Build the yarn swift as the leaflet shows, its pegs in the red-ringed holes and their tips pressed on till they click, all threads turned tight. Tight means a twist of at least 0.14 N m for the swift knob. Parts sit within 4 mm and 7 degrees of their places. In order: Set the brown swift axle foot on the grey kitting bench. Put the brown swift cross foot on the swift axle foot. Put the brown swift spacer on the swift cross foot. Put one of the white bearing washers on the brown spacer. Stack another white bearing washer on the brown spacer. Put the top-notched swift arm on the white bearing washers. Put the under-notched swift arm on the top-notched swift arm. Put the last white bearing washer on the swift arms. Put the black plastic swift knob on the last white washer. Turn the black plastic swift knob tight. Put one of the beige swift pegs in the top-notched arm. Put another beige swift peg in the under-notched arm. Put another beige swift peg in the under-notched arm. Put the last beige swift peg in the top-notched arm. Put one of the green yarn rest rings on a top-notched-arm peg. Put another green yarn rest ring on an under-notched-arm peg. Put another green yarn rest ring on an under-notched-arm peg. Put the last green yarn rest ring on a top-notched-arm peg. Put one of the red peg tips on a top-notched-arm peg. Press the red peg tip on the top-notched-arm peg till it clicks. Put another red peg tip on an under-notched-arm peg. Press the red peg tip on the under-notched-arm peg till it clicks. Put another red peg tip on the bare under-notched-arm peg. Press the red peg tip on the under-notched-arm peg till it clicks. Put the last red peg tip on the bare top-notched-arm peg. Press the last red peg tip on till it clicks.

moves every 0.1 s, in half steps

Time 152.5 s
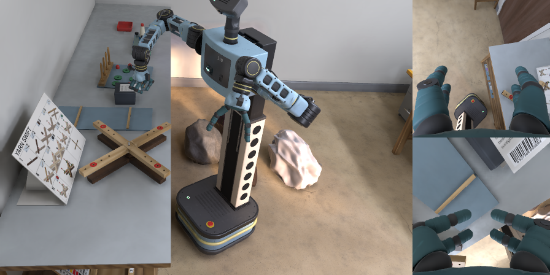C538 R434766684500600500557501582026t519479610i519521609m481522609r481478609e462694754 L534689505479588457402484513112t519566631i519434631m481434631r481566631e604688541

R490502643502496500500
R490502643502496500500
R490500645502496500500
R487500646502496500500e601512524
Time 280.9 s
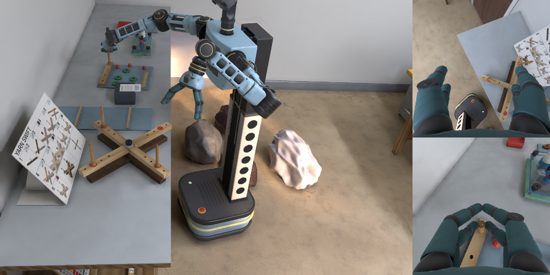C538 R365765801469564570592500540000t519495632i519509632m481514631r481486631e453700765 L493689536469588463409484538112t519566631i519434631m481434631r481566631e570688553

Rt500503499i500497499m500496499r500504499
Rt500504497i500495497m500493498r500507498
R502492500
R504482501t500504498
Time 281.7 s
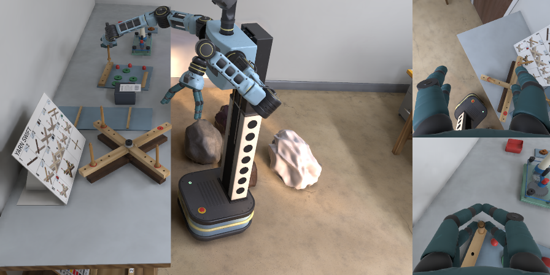C538 R366756800469564570591500541000t519496631i519508631m481513631r481488631e455696768 L493689536469588463409484538112t519566631i519434631m481434631r481566631e570688553

R536428442500486500500
R552448414500478500500i500495498
R564470394500474500500i500496498
R570482383500472500500
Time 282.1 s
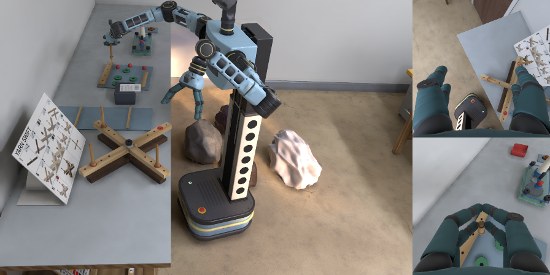C538 R373747786460564565585500552000t519496631i519509631m481513631r481488631e463691778 L493689536469588463409484538112t519566631i519434631m481434631r481566631e570688553

R571488378500470500500
R571488378500470500500t500503498
R571490378500470500500e518494514
R573490378500470498500t500502499
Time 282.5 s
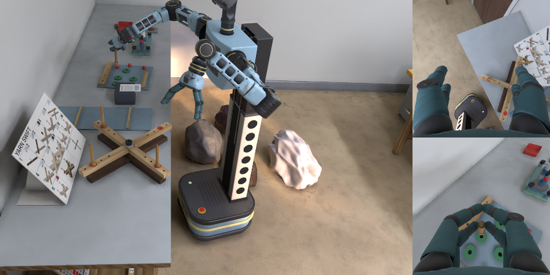C538 R384745766449564558575501566000t519496630i519509631m481513631r481488631e468691783 L493689536469588463409484538112t519566631i519434631m481434631r481566631e570688553

R573492378498470498500
R573492378498470498500
R571492378498468498500
R571492378500468500500e479492482 Le498502500
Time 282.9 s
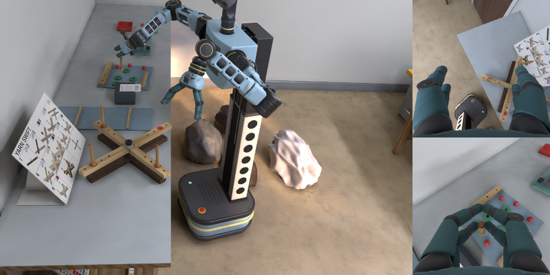C538 R396744745440564548562500578000t519496631i519509631m481513631r481488631e468691783 L493689536469588463409484538112t519566631i519434631m481434631r481566631e571687553

R571492378500468500500
R571492378500470500500
R571492378498470498500i500496498
R571492378498468498500
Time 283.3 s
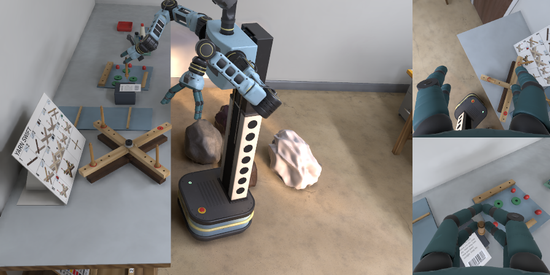C538 R407742724432564536548500588000t519496631i519508630m481513631r481488631e462689778 L493689536469588463409484538112t519566631i519434631m481434631r481566631e570688553

R571492378498468498500e449488437
R571492379500468498500e446486424
R571492379500468498500t500502499i500497499e446488414
R571490378500468500500e447488410
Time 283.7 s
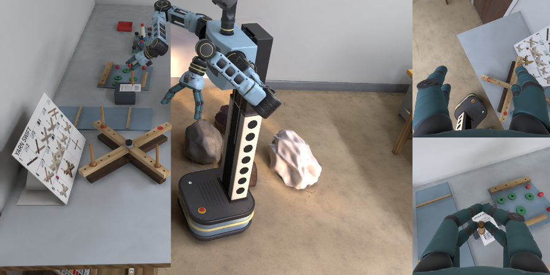C538 R418741704427564524531500595000t519496631i519509630m481513631r481488631e454687767 L493689536469588463409484538112t519566631i519434631m481434631r481566631e570688553

R573492378498468500500e451486398
R573492378498468500500e457470388
R573492380498468498500e467454379
R571490379500468498500e476456375
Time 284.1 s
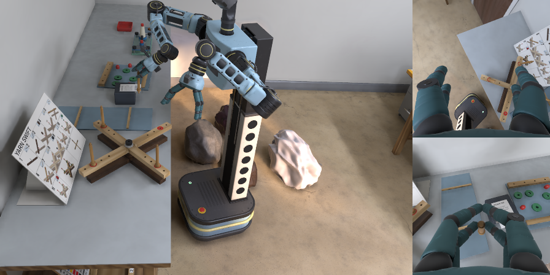C538 R429739683424564510513500599000t519496631i519509631m481513631r481488631e446683749 L493689536469588463409484538112t519566631i519434631m481434631r481566631e570688553

R571490379500468498500e489452371
R571490379498470498500e499460373
R570490381498470500500e505472381
R570490381498468500500e509486392
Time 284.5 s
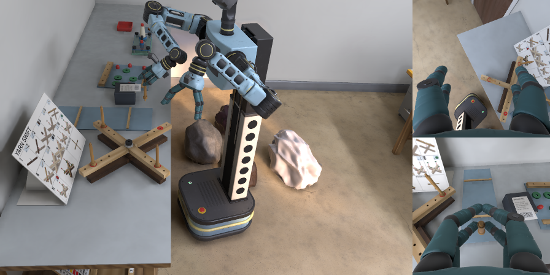C538 R441738662423564497496500600000t519496631i519509631m481513631r481488631e445676728 L493689535469588463409484538112t519566631i519434631m481434631r481566631e570688553

R570490381498468500500e515496395
R570490381498468498500
R568490381498468500500
R569490379498468500500
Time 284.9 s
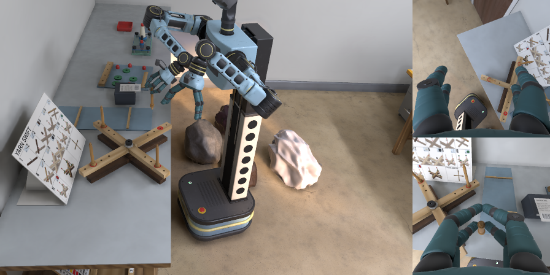C538 R452736642425564484479500598000t519496631i519509631m481513631r481488631e448676710 L493689535469588463409484538112t519566631i519434631m481434631r481566631e570688553

R568494381498468500500
R568498385498468500500
R556510405498472500500
R540528434498480500500
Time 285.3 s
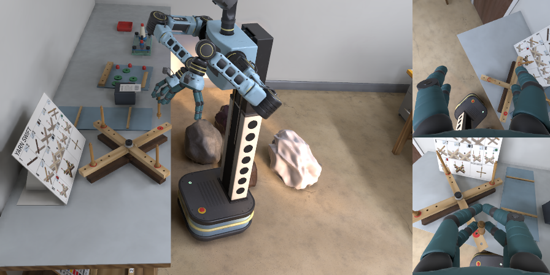C538 R462736623429564472463500593000t519496631i519509631m481513631r481488631e454677696 L493689535469588463409484538112t519566631i519434631m481434631r481566631e570688553

R521534465
R511526488
hold
R502504502
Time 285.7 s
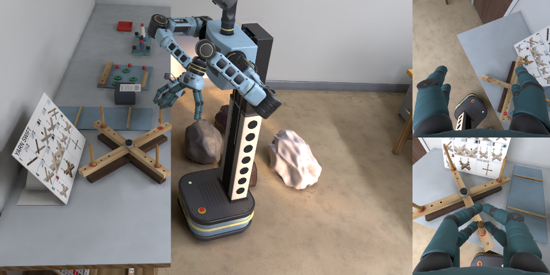C538 R464741620430564469460500592000t519496631i519509631m481513631r481488631e456680692 L493689536469588463409484538112t519566631i519434631m481434631r481566631e570688553

hold
hold
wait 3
R499498506
hold
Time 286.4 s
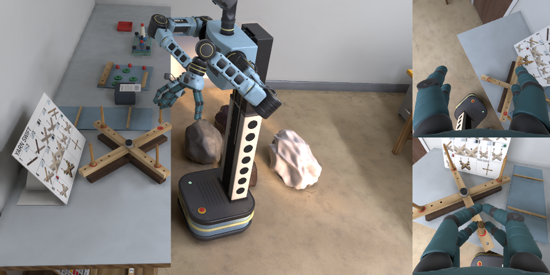C538 R463741620430564469460500592000t519496631i519509631m481513631r481488631e455680692 L493689535469588463409484538112t519566631i519434631m481434631r481566631e570688553

hold
hold
hold
R500512502500500498500
R498524502
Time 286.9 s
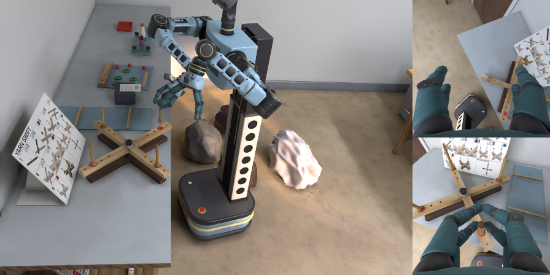C538 R463742621430565469460500592000t519496631i519509631m481513631r481488631e455680693 L493689535469588463409484538112t519566631i519434631m481434631r481566631e570688553

R498530502
R500528502
R502526502
R502526502
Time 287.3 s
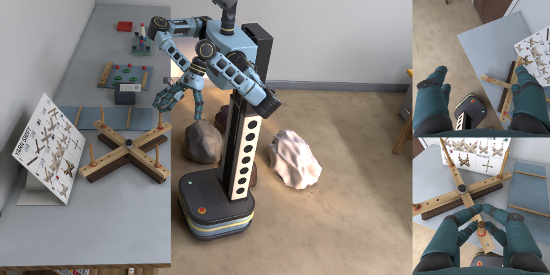C538 R463747620430565469460501592000t519496631i519509631m481513631r481488631e455682692 L493689535469588463409484538112t519566631i519434631m481434631r481566631e570688553

R502528502
R501528504
R501520504
hold
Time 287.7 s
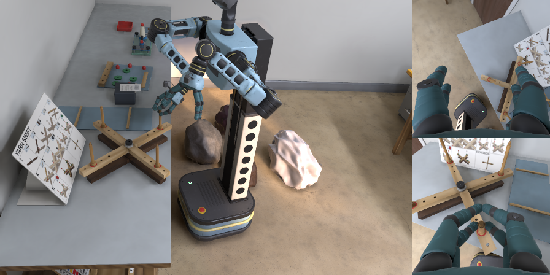C538 R463751621430565469460500592000t519496631i519509631m481513631r481488631e456684691 L493689535469588463409484538112t519566631i519434631m481434631r481566631e570688553

R502502502
hold
hold
Rt500500499i500498499m500495499r500505499
Rt500492500i500505500m500500499r500499499
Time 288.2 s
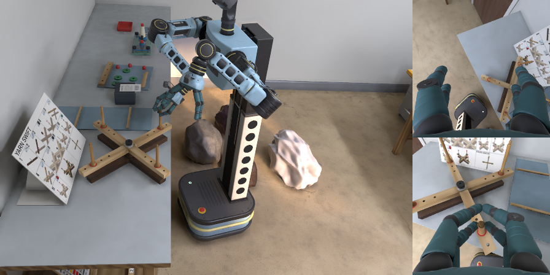C538 R463751621430565469460501592000t519495631i519509630m481513631r481488631e456685691 L493689535469588463409484538112t519566631i519434631m481434631r481566631e570688553

Rt500484501i500512501m500506500r500493500
Rt500483501i500514501m500508500r500492500
Rt500489500i500510500m500508500r500492500
Ri500505500m500505500r500496500
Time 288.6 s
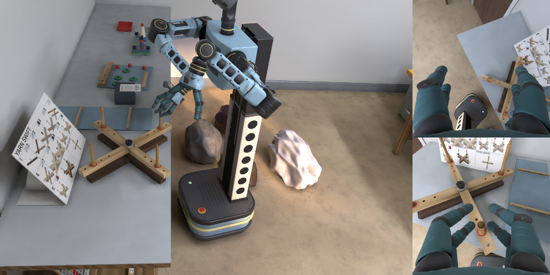C538 R463751620430565469460501592026t519478631i519521631m481520631r481480631e456685691 L493689535469588463409484538112t519566631i519434631m481434631r481566631e570688553

Rm500502500
hold
hold
Rt500501500i500499500
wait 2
R502468502
R499436504t500494500i500506500m500506500r500493500
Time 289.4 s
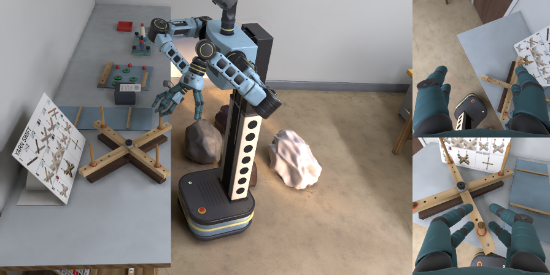C538 R463749620430565469460501592026t519479631i519521631m481521631r481479631e455684691 L493689535469588463409484538112t519566631i519434631m481434631r481566631e570688553

R497408516500504500500t500483500i500517500m500516500r500483500
R491400535500512500500i500516500
R479428567500524500500t500489500
R466468599500538500500e483468546
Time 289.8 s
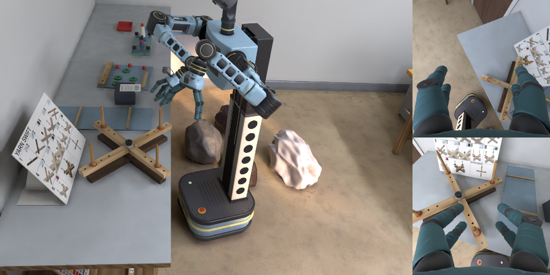C538 R461735627429565475467501595057t519463631i519536631m481536631r481464631e453677696 L493689535469588463409484538112t519566631i519434631m481434631r481566631e570688553

R460502620500546500500e484468548
R456518630500550500500e491458547
R455522634500552500500m500501500e495452548
R455524634500552498500e494458552
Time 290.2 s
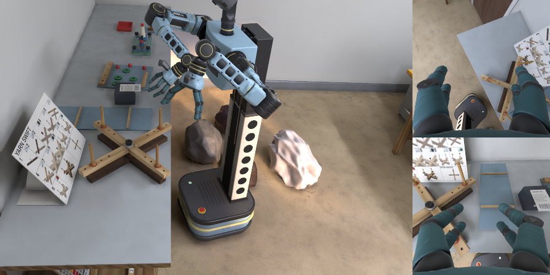C538 R453737648425565494494502600058t519462631i519537631m481537631r481463631e451671705 L493689535469588463409484538112t519566631i519434631m481434631r481566631e570688553

R455526636500552498500e489476557
R455528634500552498500e488480561
R457528636498554498500e492480562
R459528637498554498500e491488567
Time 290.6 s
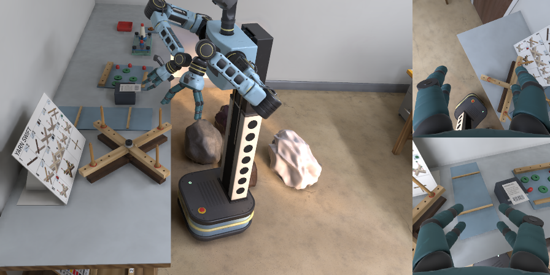C538 R446742670427567515522503597058t519462631i519537631m481537631r481462631e450666715 L493689535469588463409484538112t519566631i519434631m481434631r481566631e570688553

R461526637500552498500
R463528637500552498500
R465528638500552498500
R467528638500552500500
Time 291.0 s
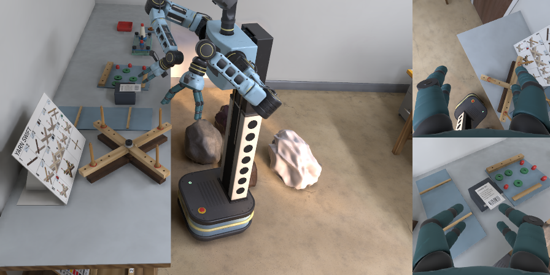C538 R439746693435568535549503587058t519462631i519537631m481537631r481462631e448667729 L493689535469588463409484538112t519566631i519434631m481434631r481566631e570688553

R471528637500552500500
R473528637500552500500
R477528638500552498500
R478528640500552498500
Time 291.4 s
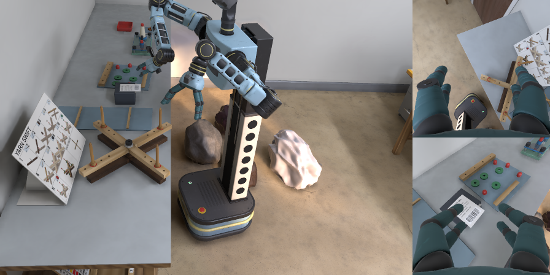C538 R435751715448568551572503569058t519462631i519537631m481537631r481462631e449670746 L493689535469588463409484538112t519566631i519434631m481434631r481566631e570688553

R480528641498552498500e534534617
R482528641498552500500e545554623
R486528642498550500500e560574630
R488528642500550498500e572584629
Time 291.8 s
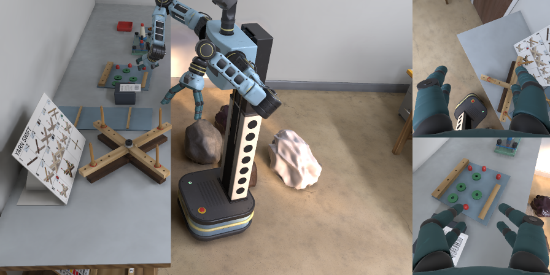C538 R432755738465570563589503546058t519462631i519537631m481537631r481462631e456677767 L493689536469588463409484538112t519566631i519434631m481434631r481566631e570688553

R492528645500550498500e582584612
R494528646502552498500e585574596
R497528648502552498500e586562578 Le498500500
R499528649502552500500
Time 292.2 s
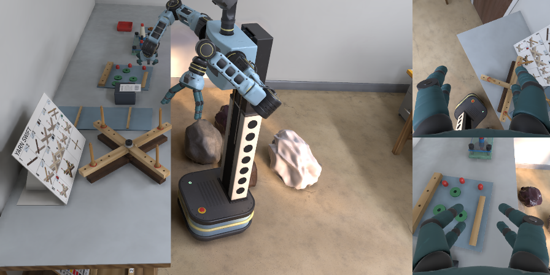C538 R431760761486571569598501518058t519462631i519537631m481537631r481462631e470690784 L493689536469588463409484538112t519566631i519434631m481434631r481566631e570688553

R499526649502550500500
R498528646500550500500
R498528646500550498500
R498528644500550498500
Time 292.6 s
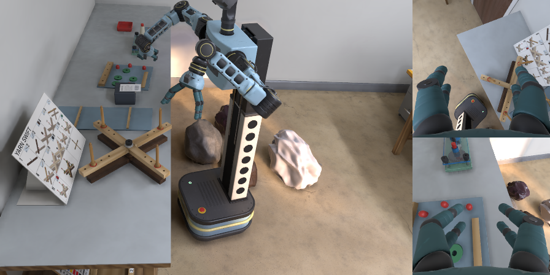C538 R431764785507571570599500489058t519462631i519537631m481537631r481462631e480694791 L493689536469588463409484538112t519566631i519434631m481434631r481566631e570688553

R498530642500548500500
R498536632500544500500
R501544600502534500500
R502550564502520500500
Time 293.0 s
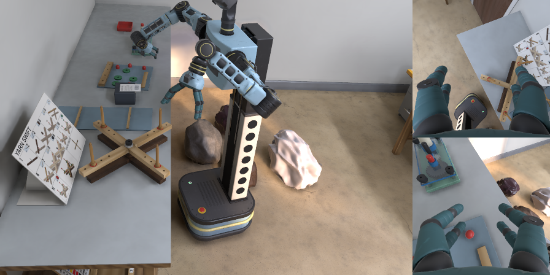C538 R431771804524571566594499466058t519462631i519537631m481537631r481462631e481695791 L493689536469588463409484538112t519566631i519434631m481434631r481566631e570688553

R502538531
R504522513
hold
hold
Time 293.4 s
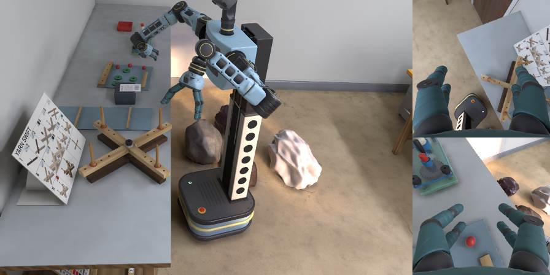C538 R431775807526571566593500464058t519462631i519537631m481537631r481462631e479695790 L493689536469588463409484538112t519566631i519434631m481434631r481566631e570688553

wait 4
R502500498
hold
R502500498
hold
hold
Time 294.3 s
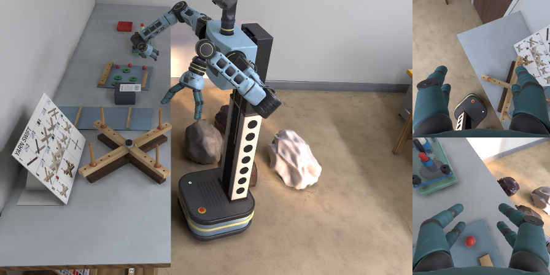C538 R431775807525571566593500464058t519462631i519537631m481537631r481462631e479695790 L493689536469588463409484538112t519566631i519434631m481434631r481566631e570688553

B503502505
B512507518
B524514536
B534520551
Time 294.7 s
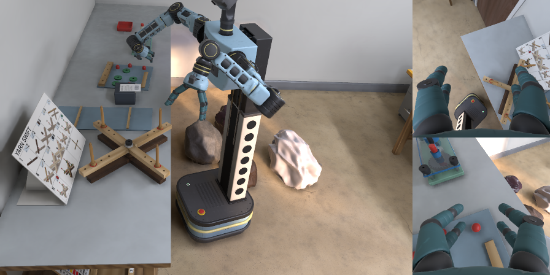C538 R421775797521571567595500469058t519462631i519537631m481537631r481462631e469695782 L498688531471587461407484533112t519566631i519434631m481434631r481566631e573688549

B538524559
B538524559
B533520550
B523514536
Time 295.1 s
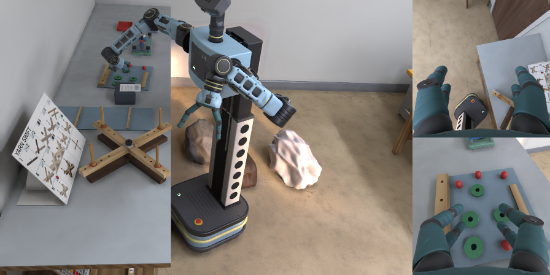C538 R390775756510570570599500486058t519462631i519537631m481537631r481462631e442695752 L512690505478588458403484517112t519566631i519434631m481434631r481566631e584688541

B511507517
hold
hold
hold
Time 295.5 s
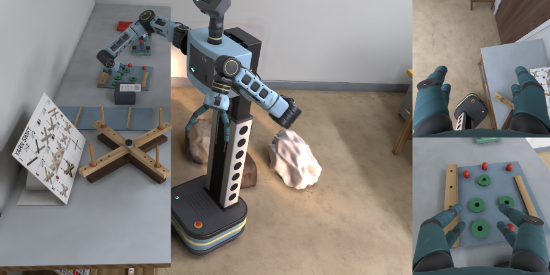C538 R388775750508571570599500489058t519462631i519537631m481537631r481462631e438695746 L516688504479587456402483514112t519566631i519434631m481434631r481566631e586688539

hold
hold
hold
R504498501
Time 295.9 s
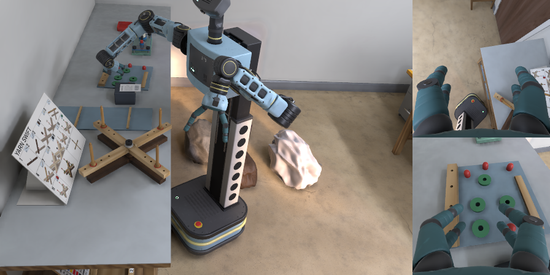C538 R387775749508571570599500489058t519462631i519537631m481537631r481462631e438695746 L515689503479588457402484514112t519566631i519434631m481434631r481566631e586688539

hold
hold
hold
hold
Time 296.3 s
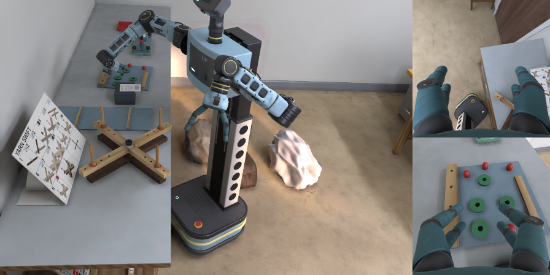C538 R387775750508571570599500489058t519462631i519537631m481537631r481462631e438695746 L516689504479588457402484514112t519566631i519434631m481434631r481566631e586688539

hold
R500524500
R500548502
R498568502e476518469
